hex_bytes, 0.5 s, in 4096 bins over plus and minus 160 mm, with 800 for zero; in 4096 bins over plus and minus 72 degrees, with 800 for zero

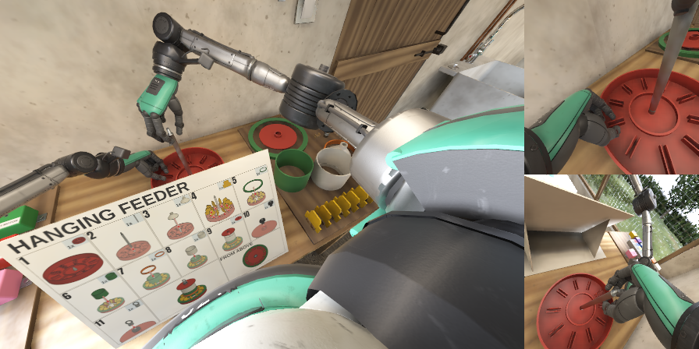R -229 319 370, -1 100 -3, -48 -3 -87, 22, tips 15 29 124, 24 65 125, 6 65 125, -10 40 66, -21 39 59. L -324 490 365, 42 91 0, 4 -2 -100, 5, tips 15 -32 124, 15 -61 125, 6 -44 74, -10 -40 66, -22 -39 60. Base. Head -31 50. Camera 518, 2 80 60, 100 -3 0

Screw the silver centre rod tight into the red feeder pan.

7FC7FC8078007FF81CDA280182F7FF8017C68008007E1801800800800800800800800800800800800800F1C80080080080080080080D800810800800800800800800800800800800800
